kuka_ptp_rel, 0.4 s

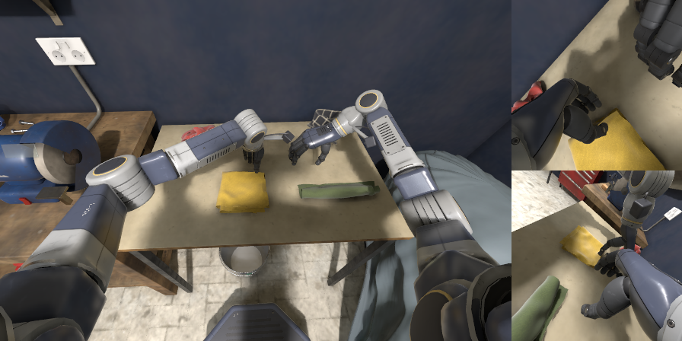R joints 36 64 -52 54 93 -96 -80, 554 -196 908, -1 17 -99, -4 98 17, 69, tips 15 4 125, 21 89 125, 4 89 125, -12 90 122, -28 92 108. L joints 4 73 -80 61 50 -74 52, 589 -36 857, -19 3 -98, -97 12 19, 31, tips 15 -24 124, 21 -69 125, 4 -70 125, -13 -70 122, -27 -72 109. Torso joints 546. Base. Head -3 50. Camera 112 -5 1403, 64 -3 -77, -5 -100 0

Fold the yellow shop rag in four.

R: GRIP(69.8)
L: PTP_REL {A1 1.20, A2 1.17, A3 1.24, A4 1.95, A5 0.54, A6 -1.36, A7 -0.88}
L: GRIP(30.6)
